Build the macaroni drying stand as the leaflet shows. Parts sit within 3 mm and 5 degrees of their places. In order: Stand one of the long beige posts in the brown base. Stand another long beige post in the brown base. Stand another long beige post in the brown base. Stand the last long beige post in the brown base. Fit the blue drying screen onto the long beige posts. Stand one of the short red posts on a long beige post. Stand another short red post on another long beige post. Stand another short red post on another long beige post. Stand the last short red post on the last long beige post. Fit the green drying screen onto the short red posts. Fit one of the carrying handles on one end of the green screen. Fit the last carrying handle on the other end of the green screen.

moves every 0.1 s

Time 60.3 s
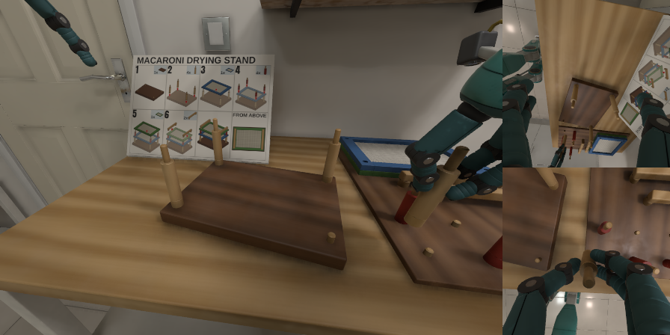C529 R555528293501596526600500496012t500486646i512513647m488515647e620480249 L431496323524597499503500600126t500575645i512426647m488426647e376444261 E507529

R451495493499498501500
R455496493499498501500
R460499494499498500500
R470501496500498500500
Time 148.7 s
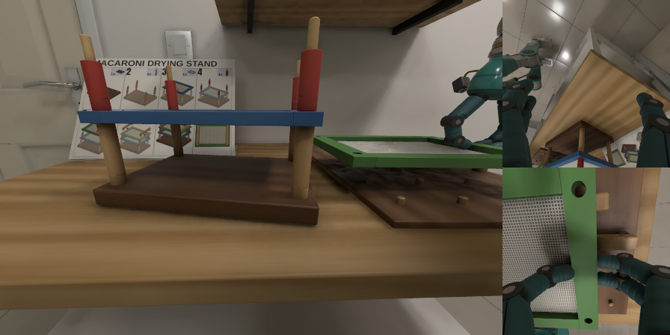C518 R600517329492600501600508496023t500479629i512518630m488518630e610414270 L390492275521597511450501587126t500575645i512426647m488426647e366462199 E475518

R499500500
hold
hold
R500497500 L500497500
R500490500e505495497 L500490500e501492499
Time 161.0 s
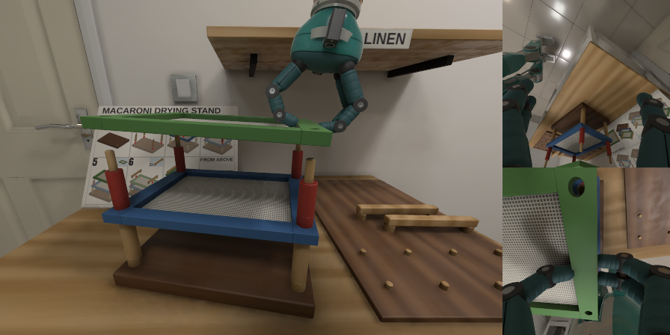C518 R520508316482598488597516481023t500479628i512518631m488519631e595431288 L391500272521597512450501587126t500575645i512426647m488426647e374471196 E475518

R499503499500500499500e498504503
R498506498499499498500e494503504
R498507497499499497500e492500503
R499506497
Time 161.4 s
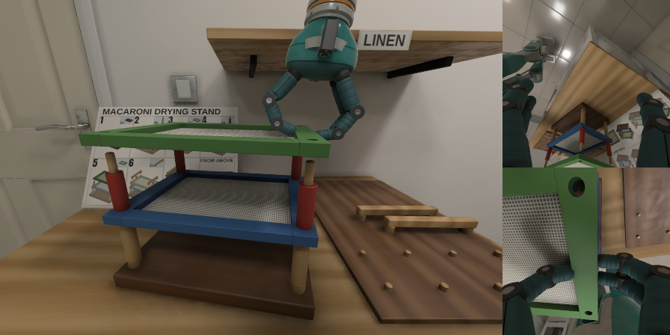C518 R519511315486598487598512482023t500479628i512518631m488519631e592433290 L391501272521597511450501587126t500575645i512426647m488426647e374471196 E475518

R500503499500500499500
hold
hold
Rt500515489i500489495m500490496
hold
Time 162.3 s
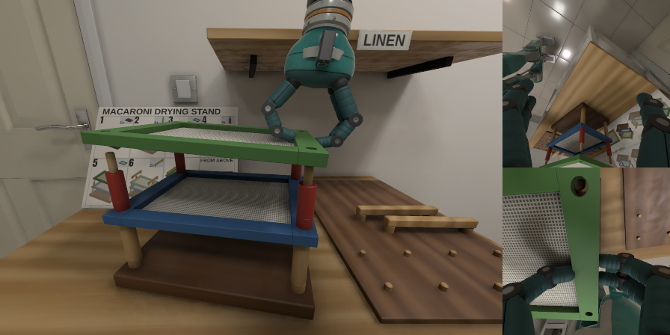C518 R519514315486598487598511482023t500480626i512519631m488519631e591433290 L391500272521597512450501587126t500575645i512426647m488426647e374471196 E475518

R501513501
R501516501
R502518501t500512498i500486495m500487495
R503521500
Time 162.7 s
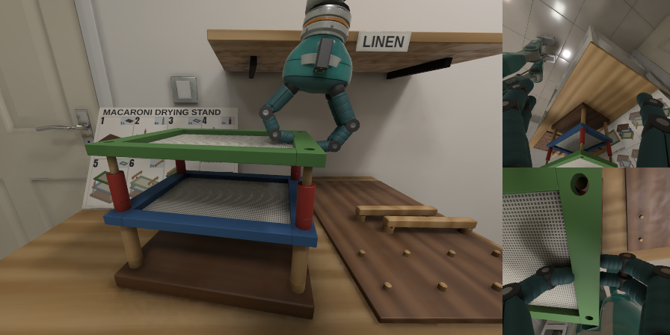C518 R519515316485598488598512482024t500480622i512521630m488520630e591434291 L391501272521597511450501587126t500575645i512426647m488426647e374471196 E475518

R503520500
Rt500510501
hold
R504518500498500497500
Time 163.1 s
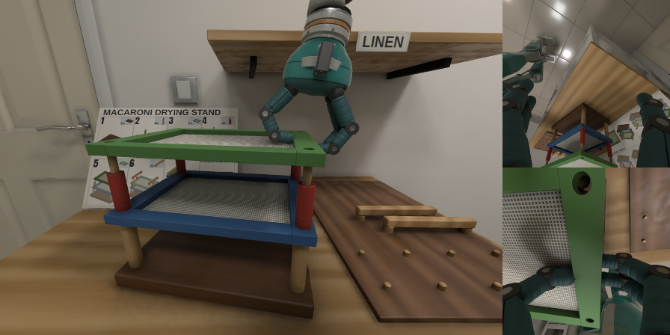C518 R518516316483598489597515483021t500481620i512516631m488522631e592434291 L391501272522597511450501587126t500575645i512426647m488426647e374472197 E475518

R505517500t500509505m500484494
hold
hold
Rt500504509i500492495m500487493
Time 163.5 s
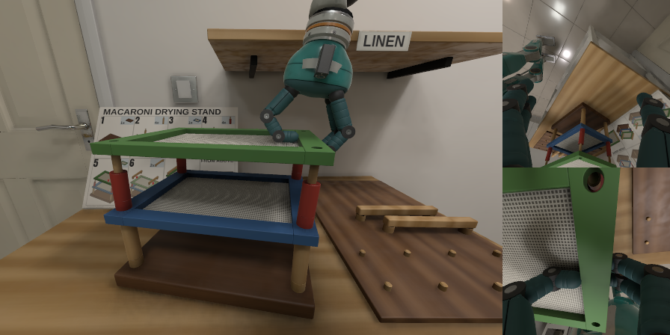C518 R518516316481598489597517483011t500487616i512512630m488518632e592434291 L391501272521597511450501587126t500575645i512426647m488426647e374471196 E475518

hold
hold
R506512498t500504509i500492495m500486492
R506508498
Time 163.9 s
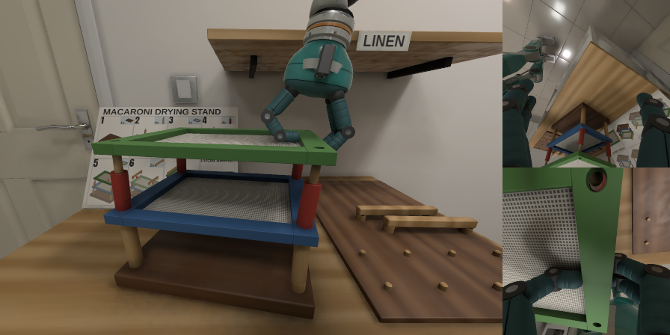C518 R518516316481598489597517483009t500489616i512512629m488517632e593434291 L391501272521597511450501587126t500575645i512426647m488426647e374471196 E475518

R505504499
R504499499
R503496498t500503509i500490494m500485491
R503493499
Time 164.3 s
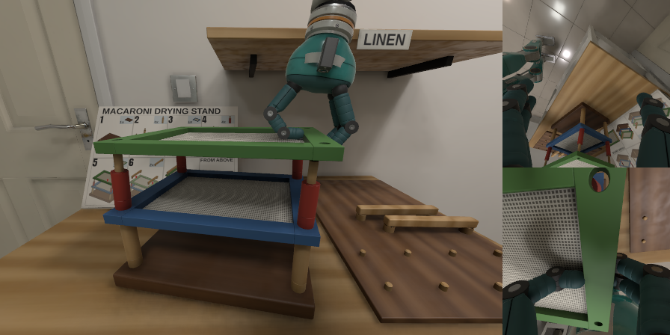C518 R519514316482598488597515483008t500491616i512512630m488518633e593433290 L391500272521597512450501587126t500575645i512426647m488426647e374471196 E475518

R502493499
R502493499
R501495499
R501499500
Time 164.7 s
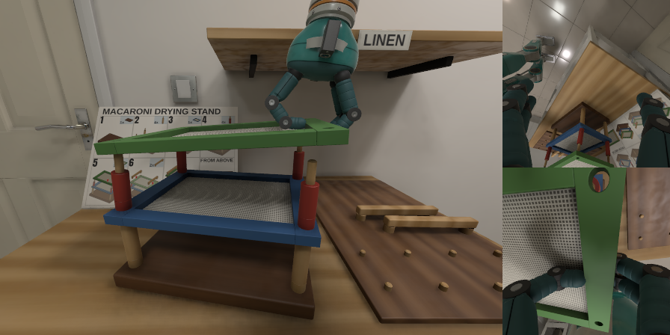C518 R519511315483598488597515483006t500492617i512512630m488516632e593432289 L391500272521597512450500587126t500575645i512426647m488426647e374471196 E475518

Rt500503507i500489494m500485492
hold
hold
hold
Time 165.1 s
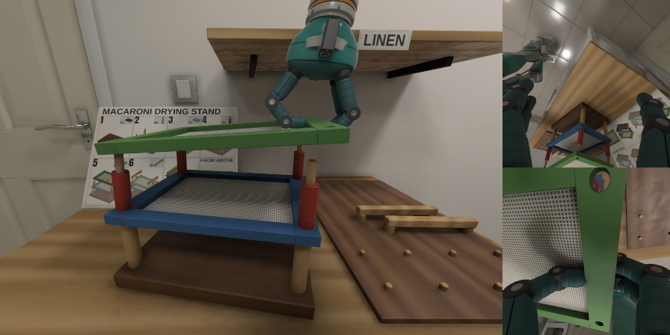C518 R519511316484598488597514483005t500492617i512512631m488515633e593432289 L391500272521597512450501587126t500575645i512426647m488426647e374471196 E475518

Rt500503506i500488493
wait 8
R497505499499500500500
R493508499499500502500
R492509499499500502500
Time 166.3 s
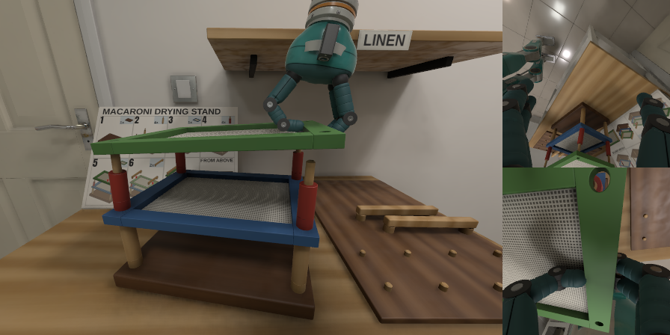C518 R518512315480597489597517482005t500492618i512512631m488515633e593433289 L391500272521597512450501587126t500575645i512426647m488426647e374471196 E475518

R493509499499500502500
R496506499
hold
hold
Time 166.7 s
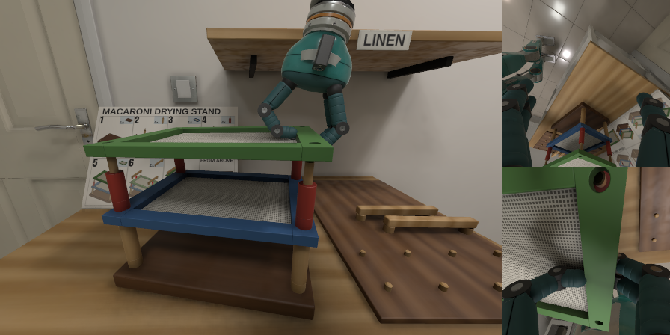C518 R515514315477597489596521482004t500492618i512512631m488515633e593434290 L391500272521597512450501587126t500575645i512426647m488426647e374471196 E475518

R500497500
R500493500e498500501
R500494500t500504505e497501502
hold
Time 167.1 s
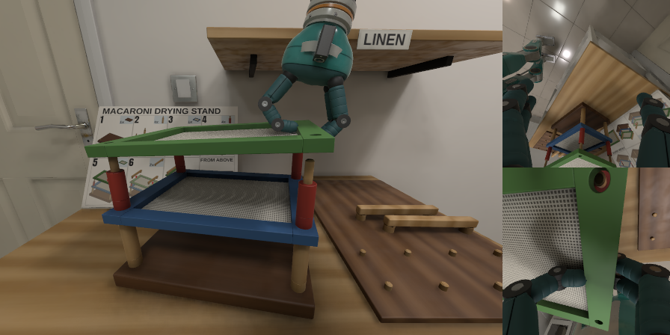C518 R516512315477597489596521482004t500492618i512511630m488515633e594433290 L391500272521597511450501587126t500575645i512426647m488426647e374471196 E475518

hold
hold
R498500500499499500500
R497498501499499502500
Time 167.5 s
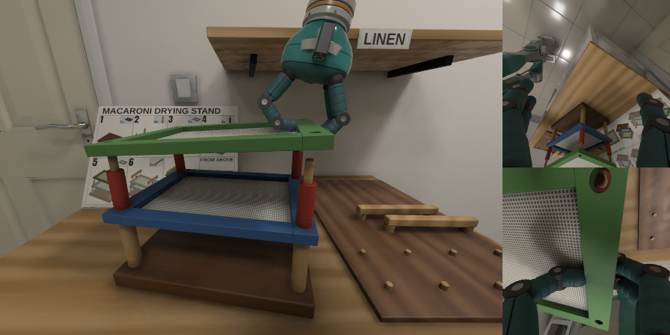C518 R515511315477597489596521483004t500493618i512511630m488515633e594433290 L391500272521597512450501587126t500575645i512426647m488426647e374471196 E475518

hold
R499500500499500500500t500505504
hold
hold
R500497500
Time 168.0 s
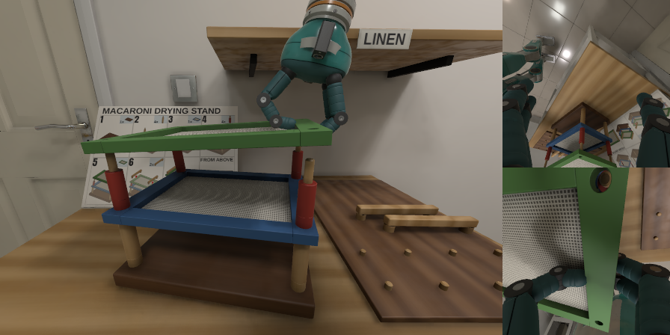C518 R515511315475596488596523483003t500493618i512511631m488515633e594434290 L391500272521597512450501587126t500575645i512426647m488426647e374471196 E475518

R500494500
R500495500
hold
hold
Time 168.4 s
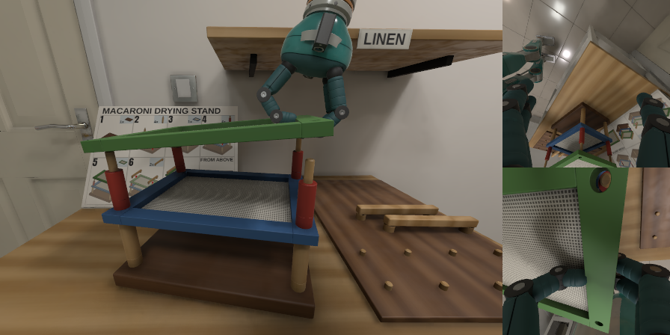C518 R515509315475596488596523483003t500494618i512511631m488514633e594433289 L391500272521597512450501587126t500575645i512426647m488426647e374471196 E475518

R499502500500500501500
R499504501500499503500t500504502i500488494m500487492
R500504501500499504500
R500503501500500504500
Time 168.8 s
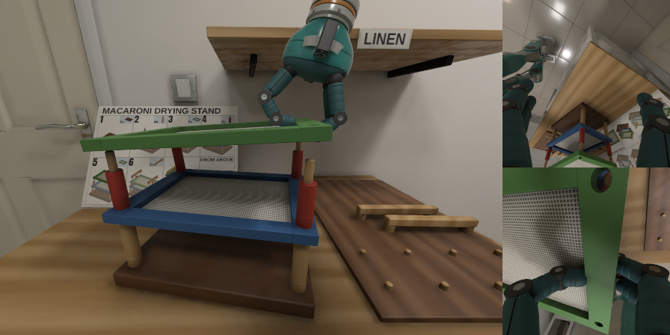C518 R514510316470595488595528483002t500494618i512511631m488514633e596434289 L391500272521597512450501587126t500575645i512426647m488426647e374471196 E475518

hold
hold
hold
R500503500501500502500
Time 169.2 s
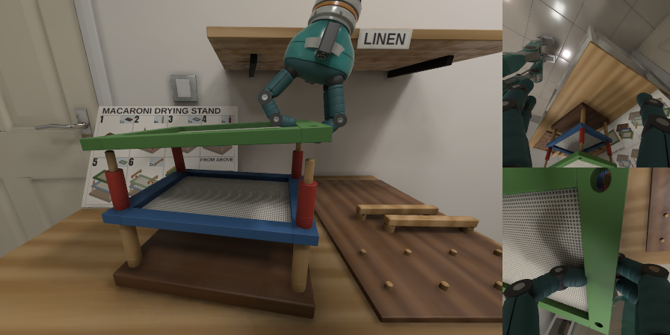C518 R514510316469594489594529483002t500494618i512511631m488514633e597435289 L391500272521597512450501587126t500575645i512426647m488426647e374471196 E475518

R500506500502500504500t500505502m500488494
R500507500502500504500
R500506500502500503500
hold
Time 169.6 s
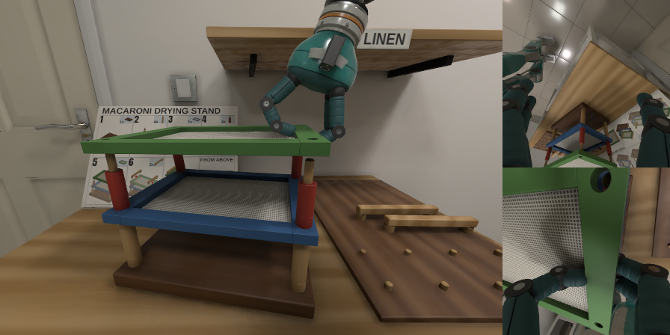C518 R514513316464593492592535484001t500494618i512511631m488513633e599436289 L391500272521597512450501587126t500575645i512426647m488426647e374471196 E475518

hold
hold
R499501500
R498502501
hold
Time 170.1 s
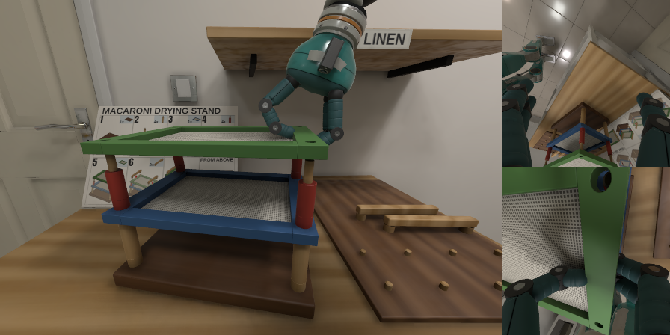C518 R513514316464593492592535484001t500494618i512511631m488513633e599436289 L391500272521597512450501587126t500575645i512426647m488426647e374471196 E475518

hold
hold
R500498499500500502500
R500497499500500504500
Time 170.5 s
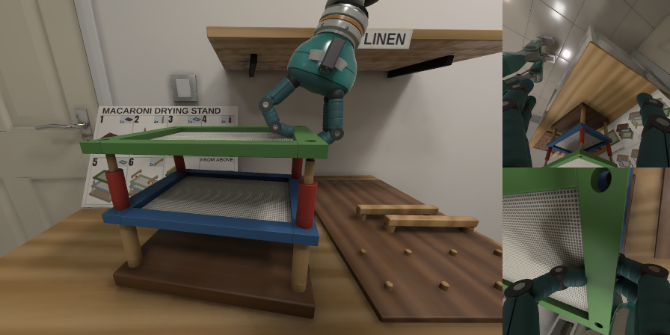C518 R513513316461592492592537484001t500494618i512510631m488513633e600436289 L391500272521597511450501587126t500575645i512426647m488426647e374471196 E475518

R501497500500500504500t500506500m500489494
R501498500500500503500e503496496
R500499500500500502500e501496497
hold
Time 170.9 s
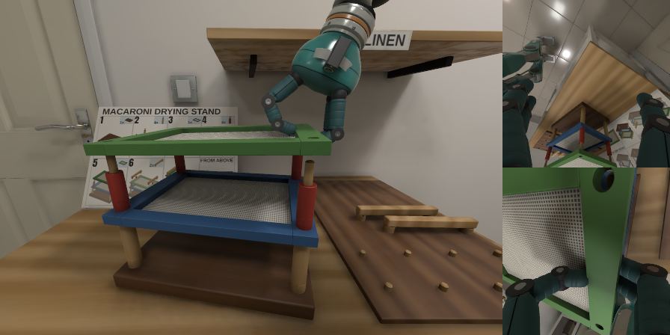C518 R513513316458590493590541484000t500495617i512510631m488512633e602436287 L391500272521597512450501587126t500575645i512426647m488426647e374471196 E475518

hold
hold
R500502500
R499505500
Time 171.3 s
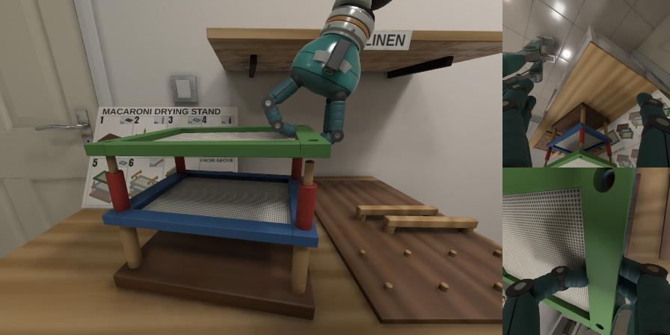C518 R513514316458590493590541484000t500495617i512510631m488513633e602436287 L391500272521597511450501587126t500575645i512426647m488426647e374471196 E475518

hold
hold
hold
R500501500
R500502500
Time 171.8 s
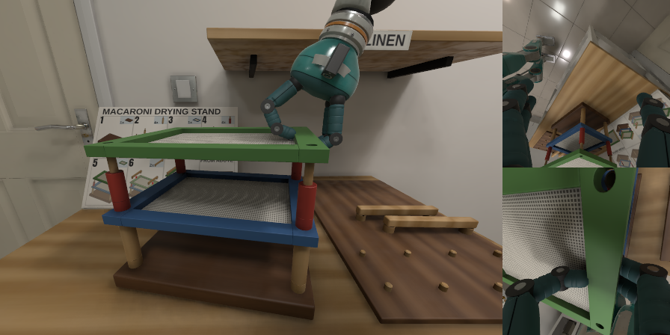C518 R513514316457590493590541484000t500495617i512510631m488513633e601436288 L391500272521597511450501587126t500575645i512426647m488426647e374471196 E475518

R500504500
R500505500
R500505500
R500504500t500505501i500489494m500489495
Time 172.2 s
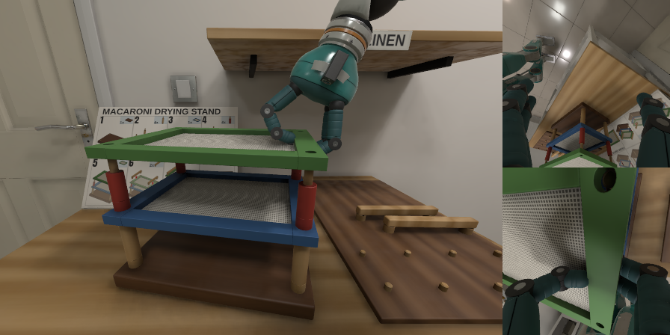C518 R513516316457590493590541484000t500495617i512510630m488513632e601437288 L391500272521597511450501587126t500575645i512426647m488426647e374471196 E475518

R500504500500500499500
hold
hold
hold
R500501500
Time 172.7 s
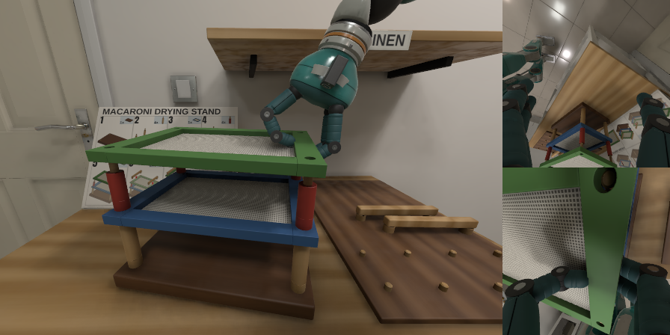C518 R513517316457590493590542485000t500495617i512509630m488513633e601437288 L391500272521597511450501587126t500575645i512426647m488426647e374471196 E475518

R498502500
R497502500499499499500
hold
hold
hold
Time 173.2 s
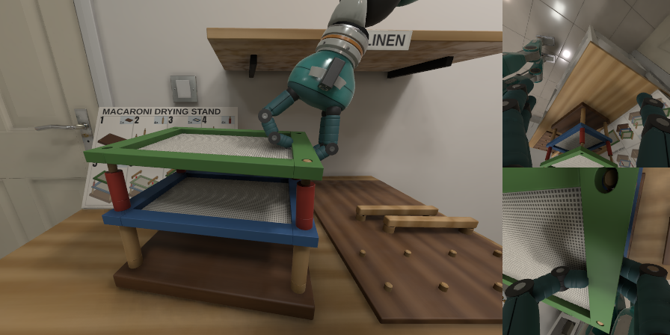C518 R512518316457590493590542485000t500495616i512509630m488513633e600437289 L391500272521597511450501587126t500575645i512426647m488426647e374471196 E475518

R499500500
R498500500
R497500500
hold
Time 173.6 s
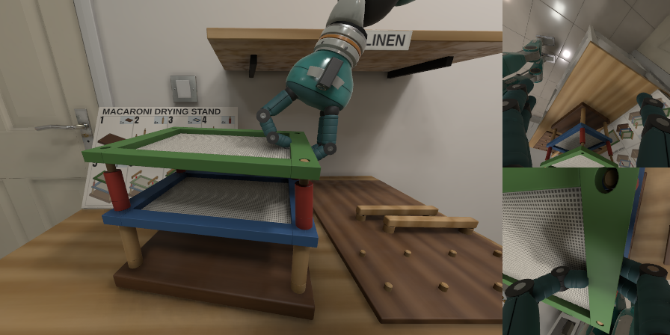C518 R511518316457590493590542485000t500495616i512509630m488513633e600437289 L391500272521597511450501587126t500575645i512426647m488426647e374471196 E475518

hold
hold
L503501504501501498500t500492500i500508500m500509500
L507503508503502496500t500488500i500512500m500512500
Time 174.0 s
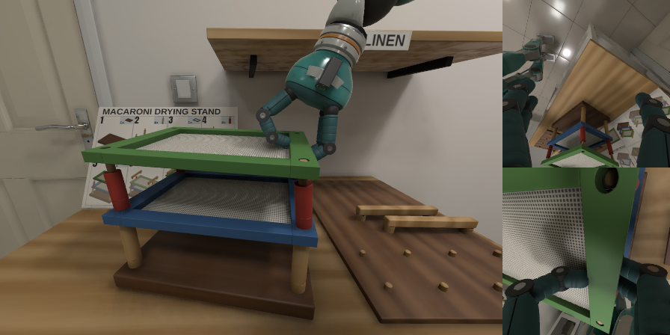C518 R511517316457590493590542485000t500495616i512509630m488513633e599437289 L392501273523596512451501587123t500571646i512431647m488431647e374471196 E475518

L511505514505504494500t500489500i500511500m500511500
R501501500 L514507518506505492500t500491499i500511499m500511499
L516507520507506490500t500493500i500511500m500511500
L517507521508506490500t500494500i500511500m500511500
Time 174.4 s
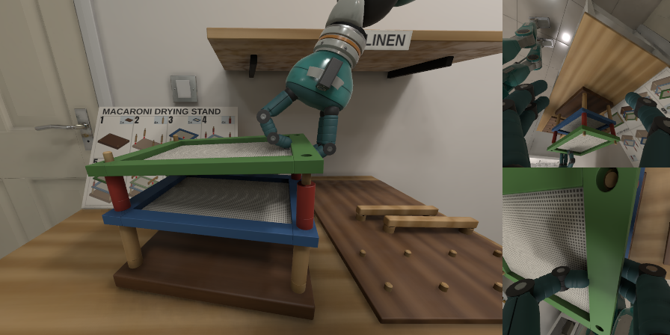C518 R512518316457590493590541485000t500496616i512508630m488511632e599437289 L399503281537591519458498591097t500559646i512445647m488445647e375476200 E475518

L517508521508505490500t500494500i500512500m500512500
L517508521508506490500t500493500i500512500m500512500
L517508521508506490500t500493500i500512500m500512500
R501500500 L517508521508506490500t500492500i500512500m500512500
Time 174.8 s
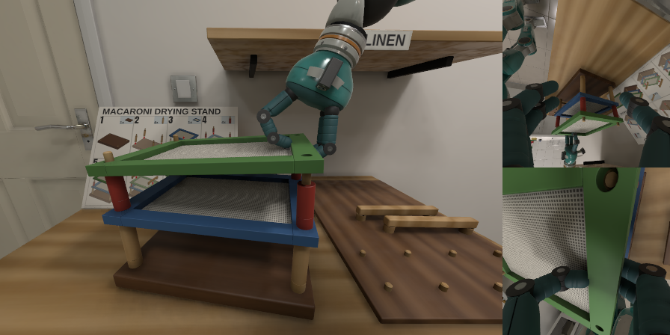C518 R512518316457590493590541485000t500496616i512508630m488511632e599437289 L407507290552582525466493594076t500551646i512459647m488459647e377483205 E475518

L517508521507506490500t500491500i500512500m500512500
L517508521507505490500t500491500i500512500m500512500
L518508521508505490500t500491500i500510500m500506500
L518508521508506490500t500490500i500505500m500505500
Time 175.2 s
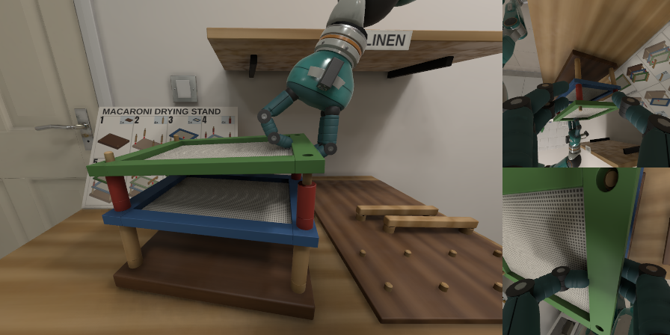C518 R512518316457590493590541485000t500496616i512508630m488511632e600437289 L415510300566569528473487595053t500541646i512471647m488470647e380491211 E475518

L517508522508506490500t500488500i500504500m500504500
R501500500 L517508522508506490500t500488500
L517508521507506490500t500497499i500504499m500504499
Rt500505502m500491497 L518508521507505490500t500491497i500509498m500510498
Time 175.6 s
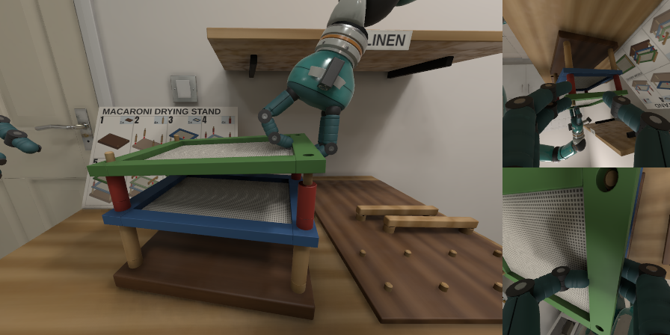C518 R512518316457590493590541485000t500496616i512508630m488511632e600437289 L423513309579555528479481596039t500530645i512475646m488474646e386498220 E475518

L518508522508505490500t500497499i500502499m500502499
L517508522508506490500t500491498i500504499m500504499
L517508522508506490500t500501501i500497501m500497501
Rt500506501i500489494m500490495 L518508522507505490500i500496501m500496501
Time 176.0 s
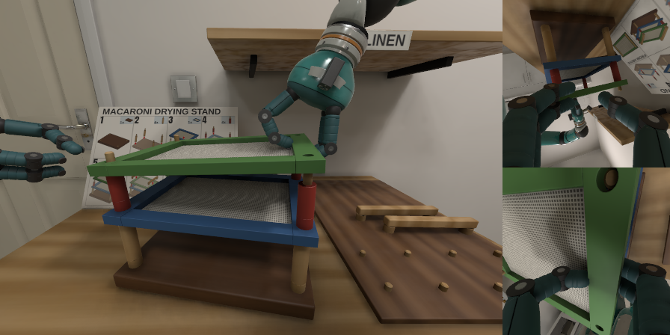C518 R512518316457590493590541485000t500496617i512508630m488511633e600437289 L431516319589538526484472595030t500525644i512478646m488478646e395503230 E475518

L520508521507506490500t500503502
L522508521507506490500
R501500500 L526507519507505492500
L529506515506503493500
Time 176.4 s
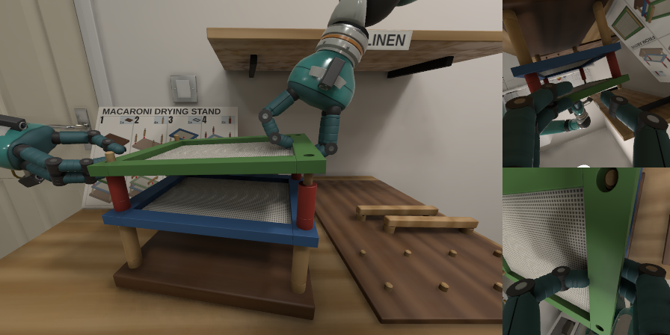C518 R512518316457590493590542485000t500496617i512508631m488511633e600437289 L442519327595522522487464593035t500527646i512475646m488474646e407503242 E475518

L526504510503502495500
L520503505501501498500
L517501503501501499500
L515501501
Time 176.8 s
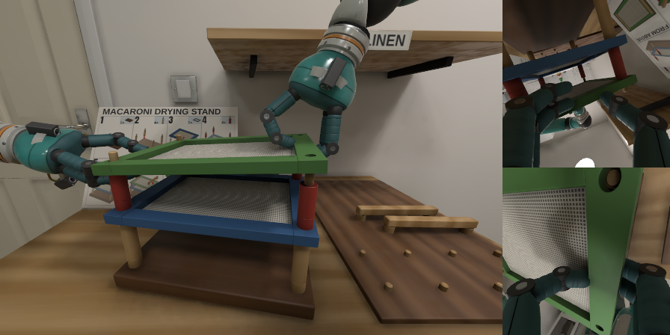C518 R513518316457590493590541485000t500497616i512509631m488512633e600437289 L450520329596518520488463592034t500527646i512475646m488478645e412504245 E475518

R499500500500499500500 L517501501
L520500500m500494503
Rt500503505 L520500500m500490504
Rt500501508m500490495 L519499500m500486506
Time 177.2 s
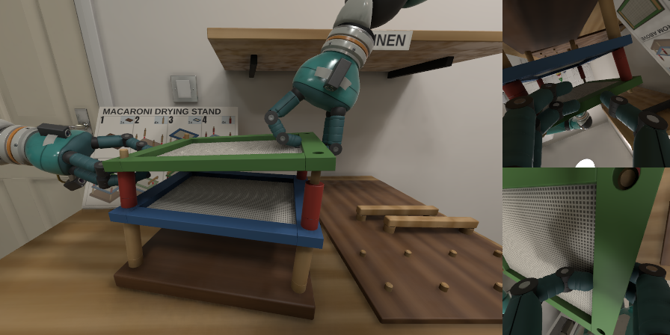C518 R514518316456590493589543486000t500500612i512508630m488511633e602438288 L454520329596518520487463592030t500527646i512475646m488485641e412507244 E475518

R495500499 L518498501m500484507
Rt500496514m500486491 Lm500479509
Lm500476509
L515498501m500474510
